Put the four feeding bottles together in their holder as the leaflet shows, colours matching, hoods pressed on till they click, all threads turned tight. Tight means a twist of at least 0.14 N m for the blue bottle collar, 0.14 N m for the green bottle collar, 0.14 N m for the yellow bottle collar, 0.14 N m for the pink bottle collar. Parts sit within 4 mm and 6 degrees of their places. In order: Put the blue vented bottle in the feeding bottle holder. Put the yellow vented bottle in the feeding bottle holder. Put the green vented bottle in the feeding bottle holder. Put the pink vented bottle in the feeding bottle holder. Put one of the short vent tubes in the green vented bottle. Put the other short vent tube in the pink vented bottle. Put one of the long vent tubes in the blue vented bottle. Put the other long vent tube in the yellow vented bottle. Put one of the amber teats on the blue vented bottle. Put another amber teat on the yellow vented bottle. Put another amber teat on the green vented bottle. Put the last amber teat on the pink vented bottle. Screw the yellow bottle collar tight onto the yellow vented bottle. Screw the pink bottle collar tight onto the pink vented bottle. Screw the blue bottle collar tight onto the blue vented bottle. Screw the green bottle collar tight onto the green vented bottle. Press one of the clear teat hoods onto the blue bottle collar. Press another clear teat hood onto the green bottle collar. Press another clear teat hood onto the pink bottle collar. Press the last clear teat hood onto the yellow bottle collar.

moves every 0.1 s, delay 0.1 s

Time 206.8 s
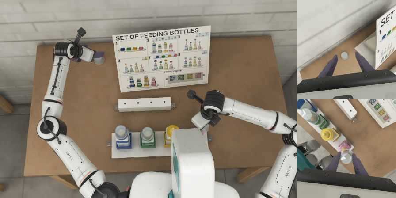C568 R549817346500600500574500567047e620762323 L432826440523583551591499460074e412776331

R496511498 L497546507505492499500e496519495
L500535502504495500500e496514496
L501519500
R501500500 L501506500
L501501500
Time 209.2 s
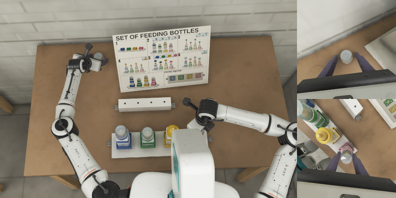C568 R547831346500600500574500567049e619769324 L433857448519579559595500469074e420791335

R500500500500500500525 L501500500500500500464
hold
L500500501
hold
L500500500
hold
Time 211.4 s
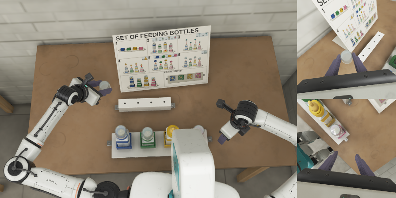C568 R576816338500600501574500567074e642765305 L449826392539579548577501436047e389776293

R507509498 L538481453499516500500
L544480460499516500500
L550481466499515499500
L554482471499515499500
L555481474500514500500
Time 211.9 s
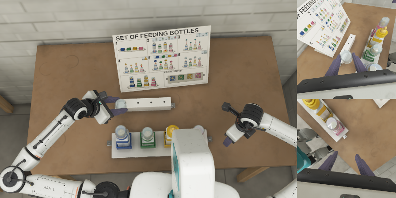C568 R580819337500600500574500567074e645767302 L471815368551579535556500417047e388774289

Re500501500 L555481475500514500500e512496538
L554482475499513499500
L554482475499512499500
L554486475500511499500
L555491476500510499500e530492544
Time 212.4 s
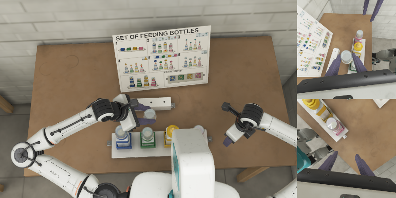C568 R580819337500600500574500567074e645767302 L502805354558579520533500406047e397772311

Re500497499 L546501480500508499500e528493535
R500500500 L529514487500505499500
L513517493
L504509497500501499500
hold
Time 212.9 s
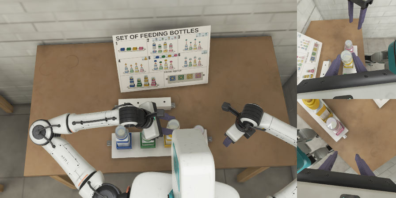C568 R580819337500600500574500567074e645766302 L522808345560579513521500402047e408771327

L500500501
hold
hold
hold
hold
L499508500
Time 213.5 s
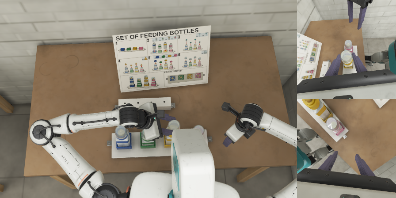C568 R580819337500600500574500567074e645766302 L522808345561578513521500402047e408771327

L498516500
L498519500
L499518500
L500515500
L500512500
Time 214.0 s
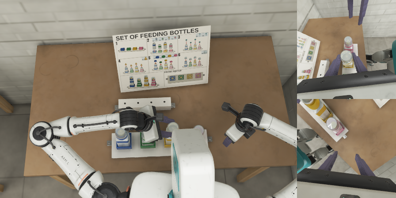C568 R580819337500600500574500567074e645766302 L522817345561578513521500402048e407775326

L500509500
L499510500
hold
hold
L499502499
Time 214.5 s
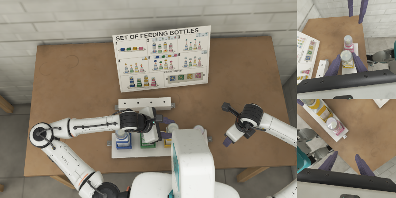C568 R580819337500600500574500567074e645766302 L522819345562578513521500402049e406777325

L499500500
L500499500
hold
hold
hold
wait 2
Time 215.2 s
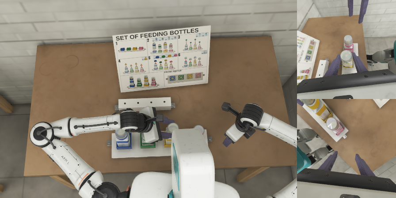C568 R580819337500600500574500567074e645766302 L522819345561578513521500402049e407776326

hold
L499499499
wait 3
L500500500500500501525
hold
hold
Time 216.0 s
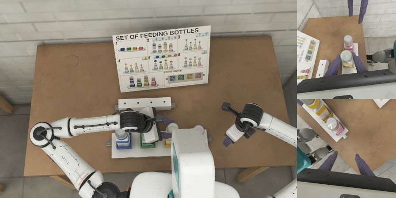C568 R580819337500600500574500567074e645766302 L522819345561578513521500402049e407776326

hold
hold
hold
L499491500
L498476501
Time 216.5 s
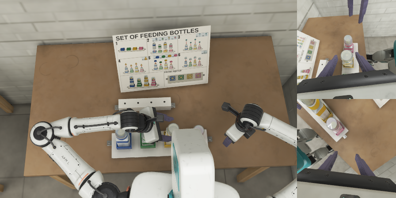C568 R580819337500600500574500567074e645766302 L522819345560579513521500402074e407776326

L495462503e500482499
L491453506
L489455508
L490465507
L493478505
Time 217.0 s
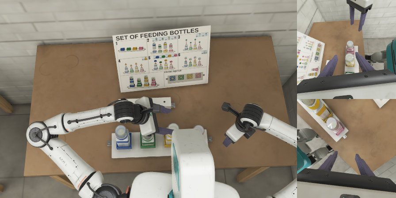C568 R580819337500600500574500567074e645766302 L518798347560579513521500402074e407768325

L497490502
L500498500
hold
hold
hold
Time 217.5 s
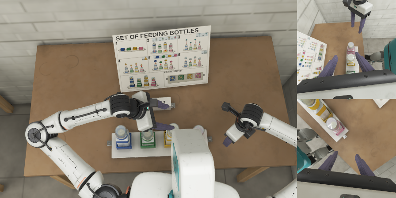C568 R580819337500600500574500567074e645766302 L516792348560579513521500402074e407766325

L500501500
L500502500
hold
hold
hold
hold
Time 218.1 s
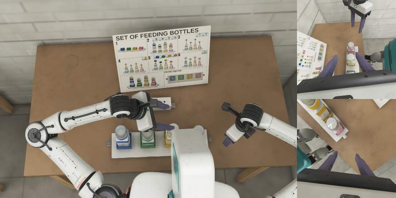C568 R580819337500600500574500567074e645766302 L516793348560579513521500402074e407767325

hold
hold
hold
hold
hold
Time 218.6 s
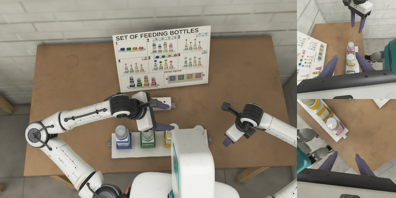C568 R580819337500600500574500567074e645766302 L516793348560579513521500402074e407767325

done
